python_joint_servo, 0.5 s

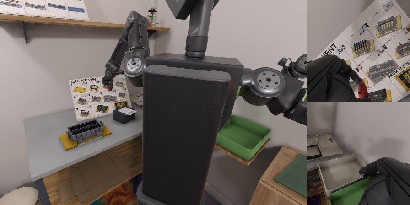R joints -40 68 66 140 106 -72 35, 322 -268 360, -11 51 -85, 98 18 -2, 81, tips 13 -10 103, 18 89 104, 3 90 105, -11 90 102, -24 88 86. L joints 133 18 132 110 -35 -17 -122, 386 591 226, 2 5 -100, -52 -85 -6, 16, tips 13 -20 104, 13 -59 105, 5 -38 54, -9 -35 48, -18 -35 44. Torso joints 784. Base. Camera -480 -60 578, 86 32 -40, 36 -93 4
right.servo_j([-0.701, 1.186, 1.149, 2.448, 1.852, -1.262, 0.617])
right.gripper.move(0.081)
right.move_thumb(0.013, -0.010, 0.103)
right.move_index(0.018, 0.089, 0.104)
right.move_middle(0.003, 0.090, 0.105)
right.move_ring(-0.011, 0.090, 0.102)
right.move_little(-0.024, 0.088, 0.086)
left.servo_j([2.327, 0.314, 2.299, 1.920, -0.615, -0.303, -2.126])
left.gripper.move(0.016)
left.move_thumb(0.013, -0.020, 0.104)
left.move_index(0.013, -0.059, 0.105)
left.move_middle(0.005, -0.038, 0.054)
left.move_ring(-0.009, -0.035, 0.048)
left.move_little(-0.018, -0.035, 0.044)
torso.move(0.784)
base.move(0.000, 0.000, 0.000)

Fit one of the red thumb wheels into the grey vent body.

right.servo_j([-0.702, 1.189, 1.147, 2.447, 1.851, -1.259, 0.619])
left.servo_j([2.324, 0.314, 2.301, 1.916, -0.615, -0.300, -2.125])
left.gripper.move(0.001)
left.move_thumb(0.013, -0.028, 0.103)
left.move_index(0.014, -0.051, 0.104)
left.move_ring(-0.009, -0.036, 0.048)
left.move_little(-0.018, -0.034, 0.044)
base.move(-0.040, -0.015, 0.080)
